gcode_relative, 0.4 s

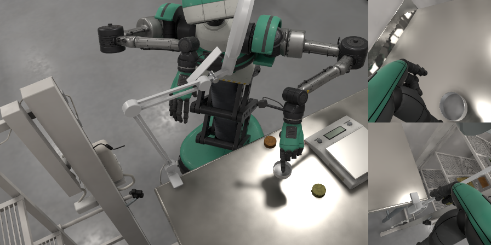R 431 19 1143, 0 0 -100, 100 0 0, 96, tips 15 -12 123, 21 106 124, 4 106 125, -13 107 122, -28 104 102. L 453 362 1011, 0 0 -100, -99 -17 0, 72, tips 15 12 123, 15 -106 124, 6 -44 74, -10 -40 66, -21 -39 60. Camera 1173 408 2170, -52 -30 -80, -34 93 -12

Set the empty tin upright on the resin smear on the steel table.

T2 G91 G1 X-1.3 Y1.3 Z-26.2 A0.0 B0.0 C1.5 S71.6
